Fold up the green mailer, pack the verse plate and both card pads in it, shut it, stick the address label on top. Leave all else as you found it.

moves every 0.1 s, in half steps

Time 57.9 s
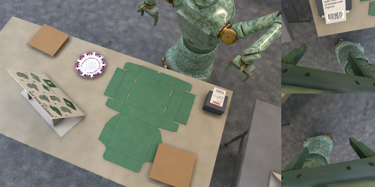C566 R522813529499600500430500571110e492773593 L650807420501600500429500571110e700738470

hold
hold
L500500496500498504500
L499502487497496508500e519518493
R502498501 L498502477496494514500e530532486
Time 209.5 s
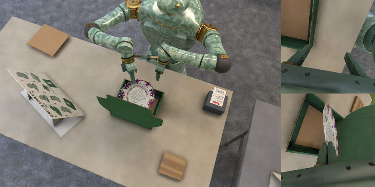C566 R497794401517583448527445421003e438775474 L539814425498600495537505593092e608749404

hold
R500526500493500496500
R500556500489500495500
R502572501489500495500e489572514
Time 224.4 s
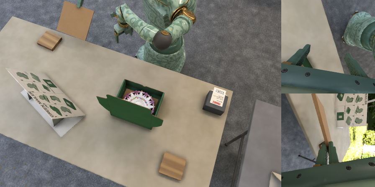C566 R408797540466557425476418448006e453776644 L484801480496600497581505558092e537736427

B499517564
B498519571
B498520576
B498521579
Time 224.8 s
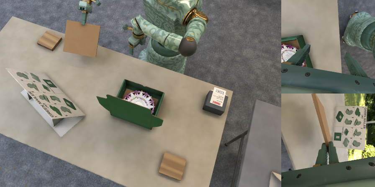C566 R420797499484557419488418444006e442776614 L508801457497600496566505575092e569736418

B498521578
B498520576
B498519573
B499518565
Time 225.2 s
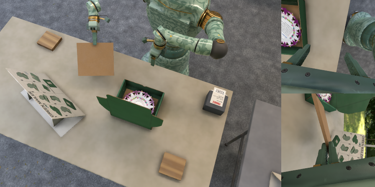C566 R442797462502557418501418443006e437776579 L536801441497600496548505588092e604736416

B499516558
R499498502 B499513547
B499509536
B500506523
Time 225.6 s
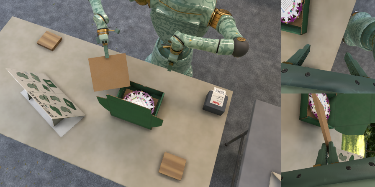C566 R460797441513557419509418444006e439776556 L557801434498600495535505594092e627736419

B500503511
hold
hold
hold
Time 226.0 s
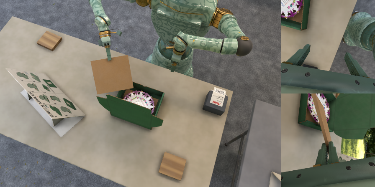C566 R462797439515557419510418444006e439776553 L559801433498600495533505594092e630736420

hold
R514502492497504501500
R530506483496508500500
R553512469493516500500
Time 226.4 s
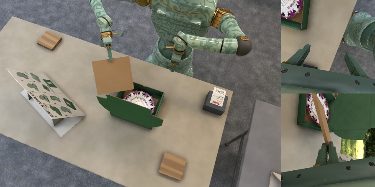C566 R465798437513556418509417445006e439780551 L559801433498600495533505594092e630736420

R571516455492522502500
R584518446488526500500
R586518443487528501500
R590518443487530501500
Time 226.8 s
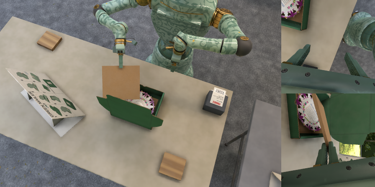C566 R481802427497550413500413450006e445802529 L559801433498600495533505594092e630736420

R590518443486530500500
R589520445486528500500
R588520447487528501500
R580518451490526501500
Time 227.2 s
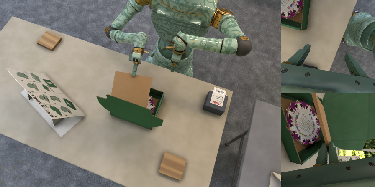C566 R499806415478541412491409460006e465821505 L559801433498600495533505594092e630736420

R571516459490522501500
R550512473493516500500
R531508484497508501500
R516504494499502502500
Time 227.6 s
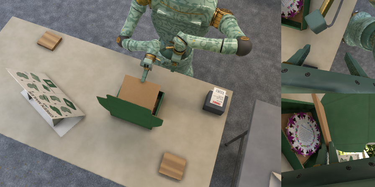C566 R510809408466536413487407466006e481826495 L559801433498600495533505594092e630736420

hold
hold
hold
R496526495498500499500
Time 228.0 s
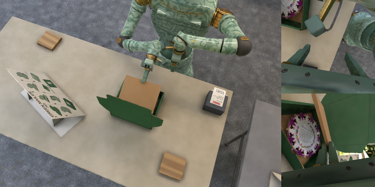C566 R511809408466536413487407467006e481826495 L559801433498600495533505594092e630736420

R493554489497500501500
R491564487496500502500
R495558490496500502500
R497552493496498502500
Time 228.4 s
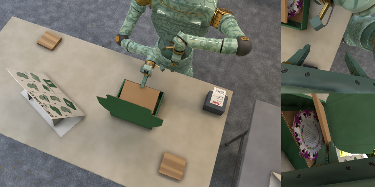C566 R509821405466533412488406469006e478827499 L559801433498600495533505594092e630736420

R497546493494498501500e485498512
R496536495494500501500
R499528494497500501510
R499516494512500496506
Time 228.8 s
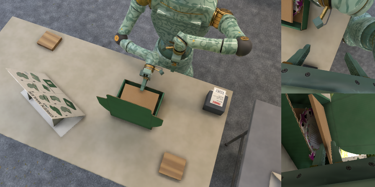C566 R508830403466531411489405471015e476827501 L559801433498600495533505594092e630736420

R498506496525500490507
R499500497532500487500
R499500497535500486510
R498502496536500487500
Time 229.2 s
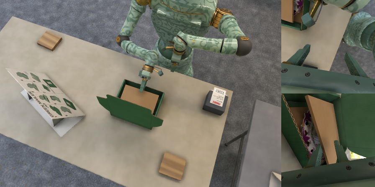C566 R508830403470554421480416450033e480827497 L559801433498600495533505594092e630736420

R498504496535500486512
R497506493535500486500e522486464
R496506491535500486513
R496506491535500486500
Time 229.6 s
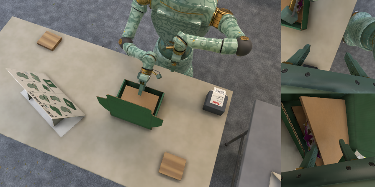C566 R507832401476575438473434430058e485824490 L559801433498600495533505594092e630736420

R496510488535500486513
R496514488534500488500
R494516487534500488511
R494518487534500488500
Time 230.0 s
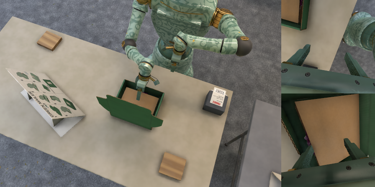C566 R506835398484590459468456416082e490820482 L559801433498600495533505594092e630736420

R496522488535500486506
R496524491534500488500
R497524493534500488500
R500520500532500487500
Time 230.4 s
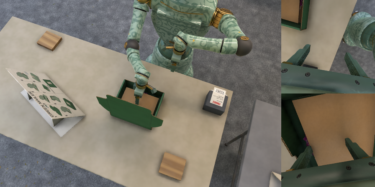C566 R506839396492598481465479409088e495811473 L559801433498600495533505594092e630736420

R501516506529502488500
R503508507519502493500
hold
hold
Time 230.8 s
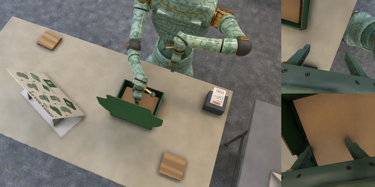C566 R506841397498600496464495407088e498806469 L559801433498600495533505594092e630736420

hold
R499492502 L499496487498496506500
R499480502 L495494471499492513500
R502460501 L489490446498486525500
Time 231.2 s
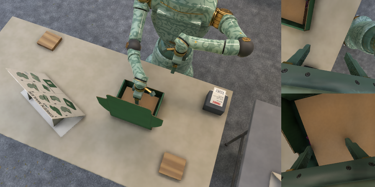C566 R506839397498600495464495407088e498806469 L558800429492600495529508596092e633737420

R500442500 L484486424498480537490
R497420498491500504500e473466490 L484484409497476543500
R491402492481500507496e447452495 L484482402496476544490
R480394483469500511500e436450500 L482478401494476546500
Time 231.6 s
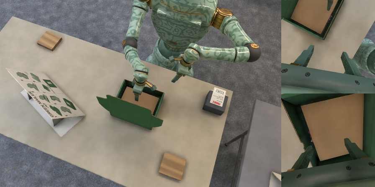C566 R505821396494599485464484408084e492799467 L555797410464593489509516598073e646747418

R470396472460500515492e450464504 L484478402494474546490
R464396463453500518500 L485478400496474547500
R460394458452500519491 L485478400496474547491
R458394457452500519500 L485478400494474546500
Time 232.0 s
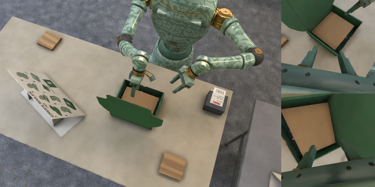C566 R497799388482587454468451419067e484793468 L551792389439576478485517597054e654757419

R457394456451500518492 L486476399494474546491
R457394456451500518500 L488474400496474547500
R456394458455500519497 L488474400496474547500
R459398460470500514500 L489474401494474546500e497536498
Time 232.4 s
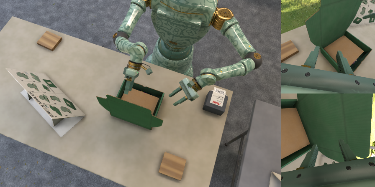C566 R488777379472565429476424439056e479787469 L548788368423552463463511592045e656766419

R458402462484500506500 L489476401494474546500e489534495
R462412467 L493476410494476543500
R468426472 L494480423495480537500
R478446482 L496484446497486527500
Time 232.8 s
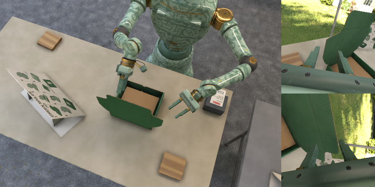C566 R481760372472562427477422442056e480773466 L546784351418528450448501585045e653773417

R488464490 L498490466498490518500
R495484497 L498494485
hold
L500498500499500502500
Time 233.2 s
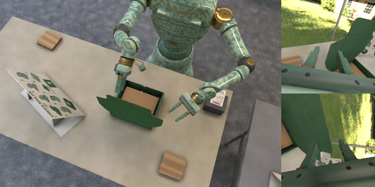C566 R480757371472562427477422442056e481769465 L546783347418524447445499584045e651775417

L501498503
hold
R500498500
hold
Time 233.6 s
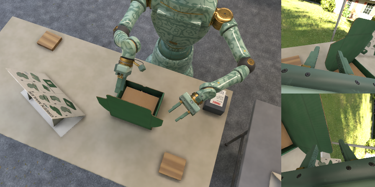C566 R480757371472562427477421442056e481769465 L546783347418523447446499584045e651775417

hold
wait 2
R491518477499500502500
R483538456499500502494
R482544453
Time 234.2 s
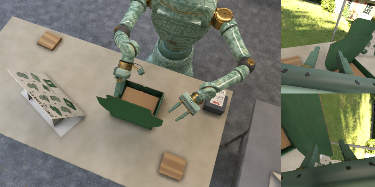C566 R478761366471562427478421442054e483769464 L546783348418523447445499584045e651775417

R486536465497500501484
R494522487497500501500
R501514506499500502492
R506510513500500500500
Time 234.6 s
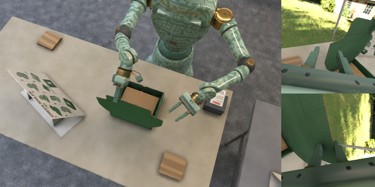C566 R476766362471561426478421443031e483770464 L546782348418523447446499584045e651775417

R504514512500500500491
R504518512
R502526511503500499492
R502530508
